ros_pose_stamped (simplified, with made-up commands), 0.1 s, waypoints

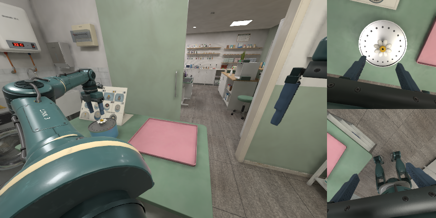R 351 33 377, 0 0 -100, 0 -100 0, 110. L 105 776 190, -1 0 -100, 59 -81 -1, 70. Base. Head 54 24. Camera 84 75 472, 53 74 -41, 81 -59 0
right_pose: {position: {x: 0.3508, y: 0.0327, z: 0.3770}, orientation: {x: -1.000, y: 0.000, z: 0.000, w: 0.000}}
right_gripper: {position: 0.1100}
left_pose: {position: {x: 0.1049, y: 0.7759, z: 0.1903}, orientation: {x: -0.951, y: -0.308, z: 0.003, w: 0.003}}
left_gripper: {position: 0.0704}
base: {forward: 0.0000, left: 0.0000, turn_left: 0.000}
head: {pan: 0.943, tilt: 0.427}

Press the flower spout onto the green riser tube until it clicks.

right_pose: {position: {x: 0.3507, y: 0.0327, z: 0.3768}, orientation: {x: -1.000, y: 0.000, z: 0.000, w: 0.000}}
left_pose: {position: {x: 0.0580, y: 0.7421, z: 0.2276}, orientation: {x: -0.951, y: -0.308, z: 0.003, w: 0.003}}
base: {forward: -0.0001, left: -0.0001, turn_left: 0.000}
head: {pan: 0.931, tilt: 0.427}
